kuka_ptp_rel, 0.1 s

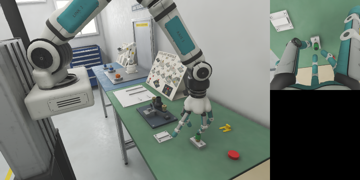R joints 20 46 104 1 30 42, 547 -179 79, 1 1 -100, 45 -89 0, 38, tips 0 -27 147, 111 -35 131, 16 22 147, -16 22 147, -113 -37 129. Torso joints 831. Base. Camera 161 -628 515, 27 88 -40, 94 -33 -11

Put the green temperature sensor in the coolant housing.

PTP_REL {A1 0.26, A2 0.29, A3 -0.31, A4 0.00, A5 0.02, A6 -0.27}
